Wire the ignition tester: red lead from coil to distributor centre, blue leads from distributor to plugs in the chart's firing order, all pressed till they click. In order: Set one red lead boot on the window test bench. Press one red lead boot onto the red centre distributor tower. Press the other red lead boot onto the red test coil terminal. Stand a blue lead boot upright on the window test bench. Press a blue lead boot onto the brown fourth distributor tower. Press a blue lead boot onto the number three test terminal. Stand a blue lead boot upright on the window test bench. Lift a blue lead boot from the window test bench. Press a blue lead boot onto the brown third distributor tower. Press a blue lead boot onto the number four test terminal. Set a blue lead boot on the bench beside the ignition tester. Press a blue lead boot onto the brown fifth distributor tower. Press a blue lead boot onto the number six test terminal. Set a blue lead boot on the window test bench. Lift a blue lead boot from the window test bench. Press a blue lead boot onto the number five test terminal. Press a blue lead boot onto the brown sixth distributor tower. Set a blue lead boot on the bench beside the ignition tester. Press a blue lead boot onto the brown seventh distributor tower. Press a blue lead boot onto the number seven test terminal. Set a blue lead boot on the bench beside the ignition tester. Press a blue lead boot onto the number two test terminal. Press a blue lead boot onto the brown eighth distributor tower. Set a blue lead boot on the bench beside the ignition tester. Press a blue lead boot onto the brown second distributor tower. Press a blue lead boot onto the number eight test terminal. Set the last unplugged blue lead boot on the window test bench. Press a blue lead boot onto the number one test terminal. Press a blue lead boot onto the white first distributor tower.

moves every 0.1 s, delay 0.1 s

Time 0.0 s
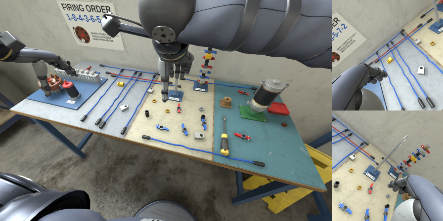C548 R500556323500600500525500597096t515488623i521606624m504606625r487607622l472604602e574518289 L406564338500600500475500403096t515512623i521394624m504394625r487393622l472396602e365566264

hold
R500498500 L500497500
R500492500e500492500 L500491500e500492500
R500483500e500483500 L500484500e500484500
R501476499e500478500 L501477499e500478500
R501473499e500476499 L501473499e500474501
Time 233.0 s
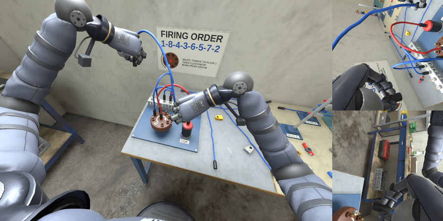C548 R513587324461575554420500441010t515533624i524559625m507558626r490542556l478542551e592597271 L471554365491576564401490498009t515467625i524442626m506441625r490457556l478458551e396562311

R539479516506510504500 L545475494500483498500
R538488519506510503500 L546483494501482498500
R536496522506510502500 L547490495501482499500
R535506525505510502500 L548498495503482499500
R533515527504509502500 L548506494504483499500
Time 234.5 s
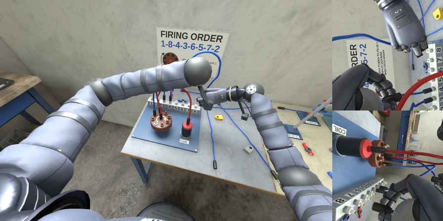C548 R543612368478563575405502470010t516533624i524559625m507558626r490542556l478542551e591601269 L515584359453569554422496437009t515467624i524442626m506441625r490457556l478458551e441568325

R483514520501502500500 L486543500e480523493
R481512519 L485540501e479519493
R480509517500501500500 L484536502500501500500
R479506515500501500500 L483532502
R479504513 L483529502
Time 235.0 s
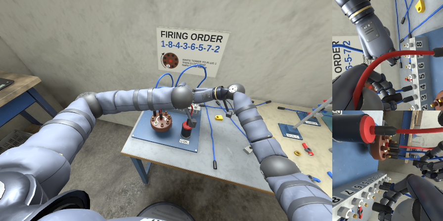C548 R533618378479562576404502472010t516533624i524559625m507558626r490542556l478542551e581600276 L507605360454569555421496439009t515467624i524442626m506441625r490457556l478458551e430578321

R479502512500501500500 L483525502
R482502509 L485520503
R485501507 L487516503500500500500
R489500505 L491512502
R492499503t502517495r500501500 L494507501
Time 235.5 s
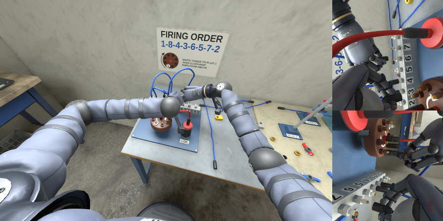C548 R524619383480562576404501473010t516533624i524558625m507558626r490542556l478542551e574598280 L499615361454570555421496439009t515467624i524442626m506441625r490457556l478458551e422582317

R495499501 L496503500
L498501500
hold
hold
R500501500500501498500 L501501500
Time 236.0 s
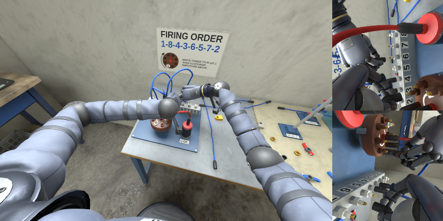C548 R523619384480562576404502473010t516532625i524558625m507557625r490543556l478542551e573597281 L498616361454570555421496439009t515467624i524442626m506441625r490457556l478458551e421582317

R500503499500501497500 L500503499
R501504499500501496500 L500505499499500499500
R501505499500501495500 L500507499
R500506499500500496500t501519494i499493498 L500508500499500499500
R500508499500500497500 L500508500
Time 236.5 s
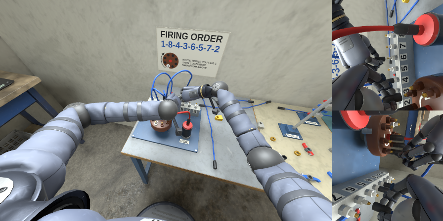C548 R524621383485563576404508475010t516532625i524558625m507557625r490543556l478542551e573598281 L498619361455571554421496439009t515467624i524442626m506441625r490457556l478458551e421584316

R500509499 L500508500
R500508499 L500509499
R500507500 L500507499
R500505500 L500505500e499499500
Rt500518494m499492497
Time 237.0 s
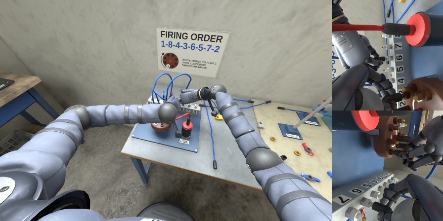C548 R524625383486563576404510475010t516533625i524558625m507557625r490543556l478542551e573599280 L498623361455571554421496439009t515466624i524442626m506441625r490457556l478458551e421585316

hold
hold
R501505502t501522491i498491496m499490495 L499505501500500499500t503478491i498512495m500511495l500500501
R502508502499500500500t503534484i497485494m499484492r500500501l500500501 L497508501t504466484i497518492m500517492r500500501
R503512503498500501500t505540478i496482492m498481489 L496512501499500498500t506460479i496521490m499520489
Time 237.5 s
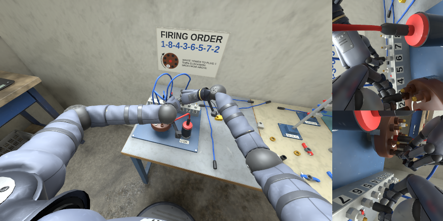C548 R524626384486563576404509475009t515533624i524558625m507557625r490543556l478542551e572599281 L498624361456571555421498439008t515466624i525443625m507441625r490457556l478458551e420586316

R504517504497500501500r499500500 L494515501499500498500t506460479
R505520506496500501500i497482492m496481489 L492519501499500498500m496521489r500500499
R505523507496501501500i498481492r500500499l500500499 L492522502498500498500i498522490
R506521507497501500500t505539479i498480491 L491520502
R506518507
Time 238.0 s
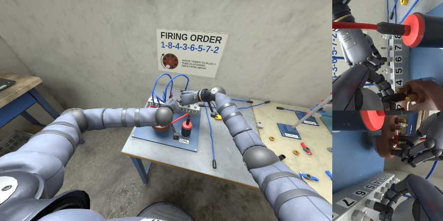C548 R524629386483564575404505474009t513535623i519560625m505558625r490543556l478542551e570598284 L498626362461572557420504440008t513465624i522442626m508441625r490457556l478458551e417588316

R504515506499501498500 L495517502
R502511503500501497500 L497513502496499504500
R500508501501501496500 L500510502497499506500
R499506500501500497500 L501507502497500506500
R499505500500500498500 L501507502
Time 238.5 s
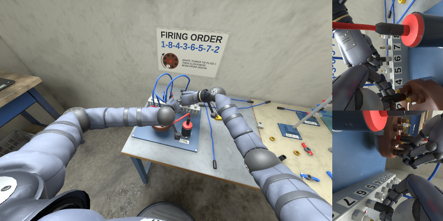C548 R524628384486563576404509475009t514534624i517559625m505558625r490543556l478542551e572600281 L498626361456571555421498439008t514466624i522443625m508442625r490457556l478458551e420587316

L500507501t507459478i497522490r500499500l501500499
hold
hold
Rt503521492i502488496m500490495 Lt506462481i497519492m497518491l500500501
R499504500t499500500i500499500m500499500 L500506501t503479492i500507497m498507496r500500503l501502502
R500502499t500499500i499502500m500501500 L500504500500500500500t501499498i503494499m499495499r500504506l501502505
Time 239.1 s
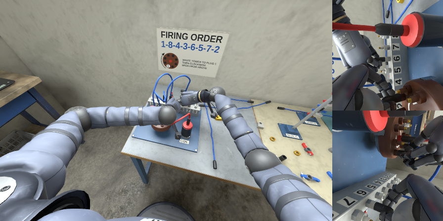C548 R524628384486563576404510475010t514533624i519559625m505557625r490543556l478542551e572600280 L499626361456571555420497439009t513467624i519444625m508442625r490457556l478458551e421587316

R501500498500500500500t500498500i498503500m500503500 L500500499t502506500i504489500m500490500r500503509l501502507
R502496495t501498500i499504500m500504500 L503495496t503507500i502488500m499490501l500501506
R504492491t501495500i500507501m500507500r500499502l500499501 L507489494t502507501m499493501
R508488487t501495500i502505500m501507500r500497503l501497503 L510484492t501503500i501498500m499498500l500500502
R512488485501501500500t501497500i503503500r500498506l500499504 L513481491e513493507
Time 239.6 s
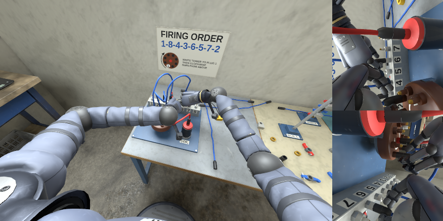C548 R525625379487563576404510475024t514527624i518566625m505565625r490541558l478541552e576602277 L501622358456571555421497439028t515475624i524432625m506431625r490460566l479461559e423586316

R517489484i505501500r500499504l501499503 L516477492t500499500m500501500e517491509
R523489482500501500500r500500503l501500506 L519473493e520489510
R529488481r500500502 L521468495
R533489481500501500500i501500500r500500502 L521464497
R534489480500502500500r500500502 L520460498
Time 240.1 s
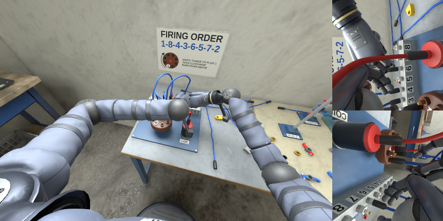C548 R537619371488563577403510477026t514526624i523567625m506567625r490540563l479539559e588604268 L510608355456571555421497439026t516474624i524432625m506432625r490460566l479461560e434580321

R533489479499503500500r500500502 L518456499
R532488479r500500502 L514453500
R531489479500502500500r500500502 L512450500
R529489478500503500500 L509449501e517471507
R528488476500503500500 L507450502501501500500e512469506
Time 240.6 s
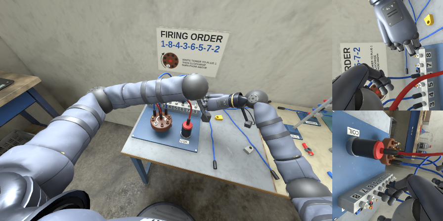C548 R554613359492563577402510481026t514526624i523567625m506567625r490540566l479540559e601604256 L518583355456571555421497439026t516474624i524432625m506432625r490460566l479461560e445567325

R527488473501502500500 L503457502502503501500
R525490471503501500500 L501467502502505501500
R520491471504501500500 L498483502503507502500
R515492471505500500500 L495498502504509502500
R509492473506500500500 L490510502503512501500
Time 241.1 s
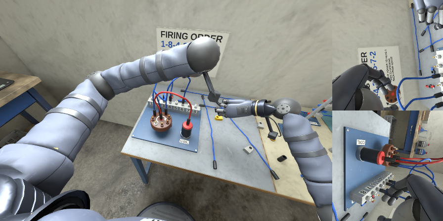C548 R567608344494559581402511485026t514526624i523567625m506567625r490540566l479540559e611604240 L519566356459568561416498446026t516474624i524432625m506432625r490460566l479461560e444560326

R504491475506499500500 L485516502501514501500
R499488480505498499500 L478515502498514500500
R497485485504498499500 L474508502495512498500
R497481489502497499500 L471495503491510496500
R498477492500497499500 L470483504487508496500
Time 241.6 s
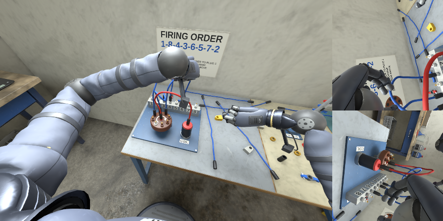C548 R568601333492551586402513483026t514526624i523567625m506567625r490540566l479540559e615602230 L510572357475570567405497468026t516474624i524432625m506432625r490460566l479461560e423565323

R499473494498497498500 L469472503485505495500
R499470496497497498500 L470468502484501495500
R499468497498497498500 L474470500485497495500
R499467498498498499500 L478474498486494496500
R499468498499500499500 L484481495488491497500
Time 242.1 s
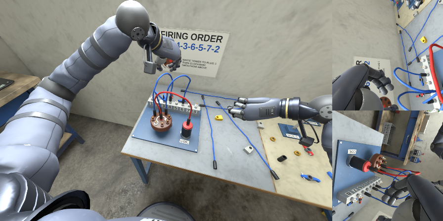C548 R567585330489554583404516477026t514526624i523567625m506567625r490540566l479540559e619594238 L495558357485587546404498472026t516474624i524432625m506432625r490460566l479461560e414558321

R499469499499501498500 L490487492491488497500
R498471499500501498500 L497495490494485497500
R498473500501502499500 L502500488496483498500
R498477500 L506504487497482499500e511490504
R499479501501502500500 L509505487499481499500e510487504
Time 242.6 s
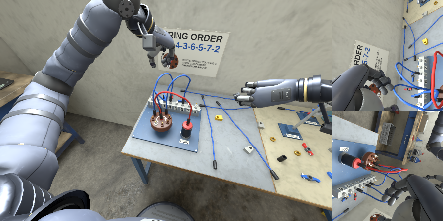C548 R567569330493555583404518480026t514526624i523567625m506567625r490540566l479540559e620587246 L492554352480593530414498448026t516474624i524432625m506432625r490460566l479461560e416553322

R500481501501503499500e501495506 L511505488500481500500e510482504
R500481501501503499500e499491510 L511504488500482500500e512479503
R500483500500503499500 L509504489500484500500e510478502
R500488500 L508504491500487500500e509481501
R500491501500502500500 L506502494500490500500e507486501
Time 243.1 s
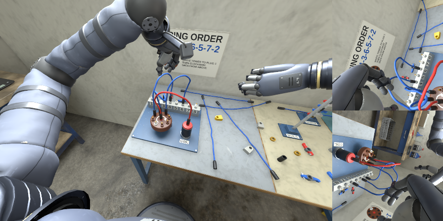C548 R567560330498554584403520485026t514526624i523567625m506567625r490540566l479540559e620582251 L496557345472594522436498424026t516474624i524432625m506432625r490460566l479461560e422543324

R500494501 L505501496499493500500e507490501
R500496500 L503500498500496500500e503495501
Le501498500
L499500500500500500500
L499500500
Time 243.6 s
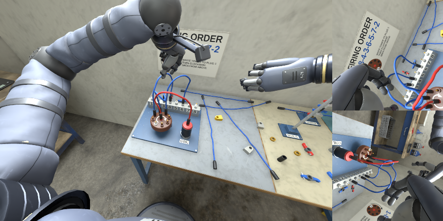C548 R567557330499554584403520486026t514526624i523567625m506567625r490540566l479540559e620581252 L498557344470594519443498418026t516474624i524432625m506432625r490460566l479461560e424540324

hold
B501500495
B504500487
B506500477
L502500501 B509500467
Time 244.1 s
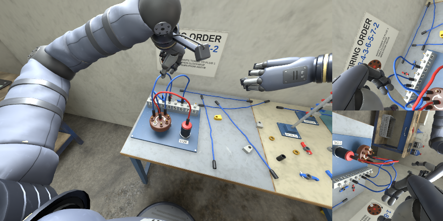C548 R567557331499554584403520486026t514526624i523567625m506567625r490540566l479540559e621581252 L498557344471594519443498418026t516474624i524432625m506432625r490460566l479461560e425540325

R502501500 B511500458
L502500500 B513499450
R502500499 B515499443
B517499438
L501500500 B519499432
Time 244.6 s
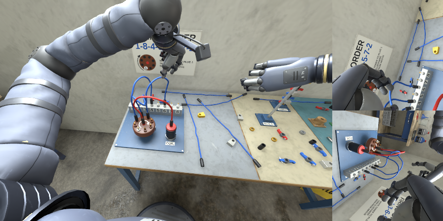C548 R567557330499554584403520486026t514526624i523567625m506567625r490540566l479540559e622581250 L498557344471594519443498418026t516474624i524432625m506432625r490460566l479461560e427540326

B520499427
B521498422
B521498420
B522498419
B522498420
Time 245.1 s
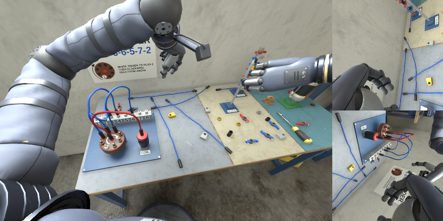C548 R567557330499554584403520486026t514526624i523567625m506567625r490540566l479540559e622581249 L498557344470594519443498418026t516474624i524432625m506432625r490460566l479461560e428540327

B522498420
B521498421
B520498424
B519498429
B518498434
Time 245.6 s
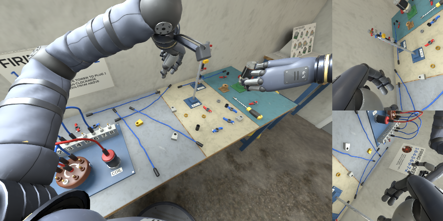C548 R567557330499554584403520486026t514526624i523567625m506567625r490540566l479540559e622581249 L498557344470594519443498418026t516474624i524432625m506432625r490460566l479461560e427540326

B517499440
B515499447
B512499454
R499499500 B510499461
B508499470
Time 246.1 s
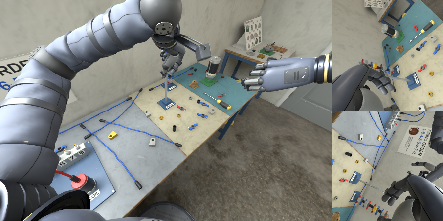C548 R567557330498554584403519486026t514526624i523567625m506567625r490540566l479540559e621581250 L498557344470594519443498418026t516474624i524432625m506432625r490460566l479461560e425540325

B505499479
R498500500 L498500500 B502499489
hold
hold
hold
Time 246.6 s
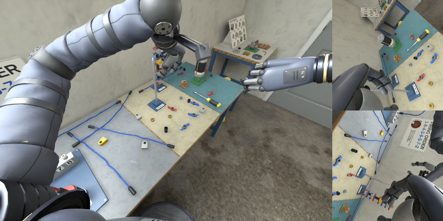C548 R567557330499554584403520486026t514526624i523567625m506567625r490540566l479540559e620581252 L498557344470594519443498418026t516474624i524432625m506432625r490460566l479461560e424540324

L500500500
hold
hold
hold
R504503495t501499500i501502500m500502500 L499507498499499499500t499502500i500499500m500499500e496499499 B500500500
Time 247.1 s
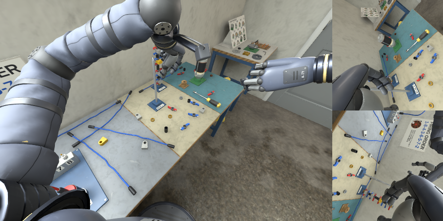C548 R567557330499554584403520486026t514526624i523567625m506567625r490540566l479540559e620581252 L498557344470594519443498418026t516474624i524432625m506432625r490460566l479461560e424540324

R509506490501500500500 L500515497499498498500e492495497
R514510484501501499500 L500522494498497496500e486494495
R517513479501501499500 L499528492497496495500e486502496
R521516474502501499500 L499536491497495494500
R525518471502501499500 L499541490497495493500
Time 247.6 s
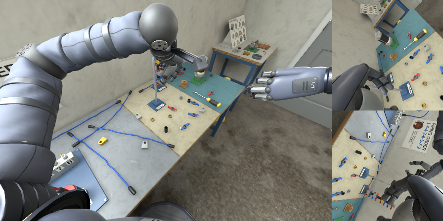C548 R573562323500552585403521487029t515525624i524569625m506569625r490540566l479540559e625584237 L498568341475596514447499415029t515476624i524432625m506432625r490460566l479461560e418541322

R526519471502501498500 L498542489496494493500
R525519472502502498500 L498540489496494493500
R524518473 L498539490496494493500
R523518473501501499500e488522462 L499539490497495493500
R524520472502501499500 L499540489497494492500
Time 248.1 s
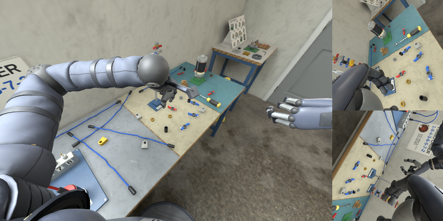C548 R587571307503549587403524490029t515525624i524569625m506569625r490540566l479540559e624591211 L498590335487599505456499410029t515476624i524432625m506431625r490460566l479461560e413555321

R526521470502502498500 L498542489497494492500
R528521469501502498500 L498545489497494492500
R527521469501502499500 L498547489498494493500
R526521470502502499500 L499549490498495494500
R526520471 L499548493498496494500
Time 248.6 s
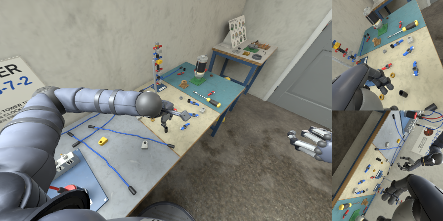C548 R601582291507545589404526494029t515525624i524569625m506569625r490540566l479540559e610606196 L498614329501600500466500406029t515476624i524432625m506431625r490460566l479461560e408572316

R522517476501501499500 L499543495499497496500
R517514481501501499500 L499536496500498497500
R512510487 L500527498
R508507491 L499519499
L500509500
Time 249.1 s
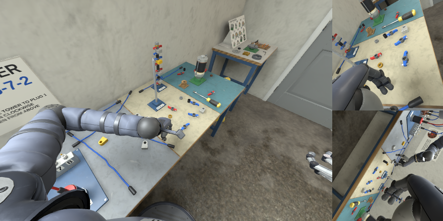C548 R611589280509542590404528496029t515525624i524569625m506569625r490540566l479540559e602611189 L497634327507600498470500405029t515476624i524432625m506431625r490460566l479461560e406582311

R501501499 L500503500
Le501497502
hold
hold
hold
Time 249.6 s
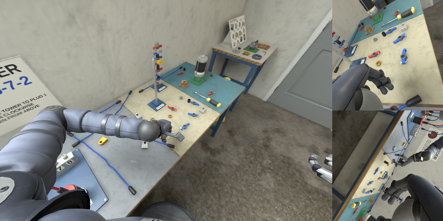C548 R611590279509543590404528496029t515525624i524569625m506569625r490540566l479540559e602611189 L497635327507600498470500405029t515476624i524432625m506431625r490460566l479461560e406581311

hold
L503507499499500500500t500497500i500501500m500501500
L507515497499501500500t501489497i499504499m500505498r500500498l500500498
L510523495500502500500t501495499i499501500m500502499r499500500l501500500
L511528494500502500500t501489497i499505499m500505498r500500498l500500498
L510529495500502500500t500502501i500499501m500499501r500500501l500500501
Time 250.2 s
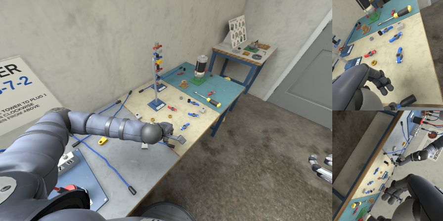C548 R611590280509543590404528496029t515525624i524569625m506569625r490540566l479540559e602611189 L501643325506600498468500405019t516468623i523434625m506435624r490460565l479461559e409587310

L507527497t500495499i500503499m500503499r500500499l500500499e508512497
L503521498t499508502i501498501m500497502r500500502l500500501e504507498
L500513500
L500506500
L500502500m500499500
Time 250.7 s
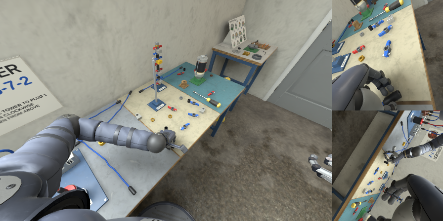C548 R611590280509543590404528496029t515525624i524569625m506569625r490540566l479540559e602611189 L503654324506600497467500406023t515472624i524434625m506434625r490460566l478461559e412591309

hold
hold
Lt500495500i500506500m500504500
hold
Li500506500m500504500
Lt500496500i500506500m500505500
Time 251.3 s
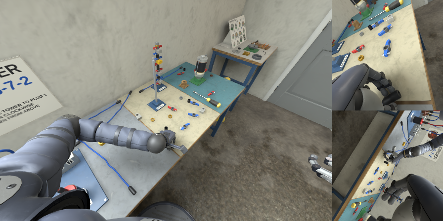C548 R611590280509543590404528496029t515525624i524569625m506569625r490540566l479540559e602611189 L503654324506600498467500406015t515469624i524439626m506437625r490460566l478461559e412591309

Lt500496500i500501499
Lt500501500m500505500
Lt501496499i499504499m500501499
Lt501487496i498509498m500505498r500500498l501500499
Lt502478493i498512497m500508496r500500497l501500497
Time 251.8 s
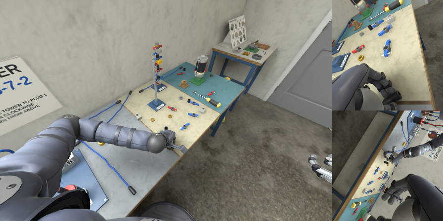C548 R611590280509543590404528496029t515525624i524569625m506569625r490540566l479540559e602611189 L503654324506600498467500406013t515468624i524441626m506440625r490460566l478461559e412591309

Lt503476492i498513496m500509496
Lm499509496r500500497
L500500500t503477491i497513495r500500497l501499498
Ll501499498
Lr500500497l500499498
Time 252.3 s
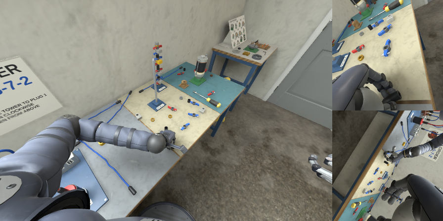C548 R611590280509543590404528496029t515525624i524569625m506569625r490540566l479540559e602611189 L503654324506600497467500406011t514467624i524442626m506440625r490460561l479460555e412591309

hold
Lt503478492r500499497l500500498
hold
R500501500 L500498500499500499500i498514495r500499498l500499498
R499502501 L500493500
R499502501 L499488501499501498500r500499498
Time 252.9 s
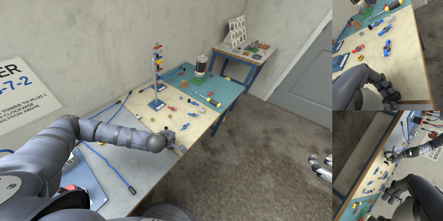C548 R611590280509543590404528496029t515525624i524569625m506569625r490540566l479540559e602611189 L503653324507600497467499406011t514467624i524442626m506440625r490459557l478459552e411590309

R499503501 L499485501497501496500
R498504501500499501500 L498481501496501494500
R497505502499499502500 L498478501495501493500r499499499l500499499
R498505502 L498475502494501492500
R498505502499499501500 L497472502493501491500e481481498
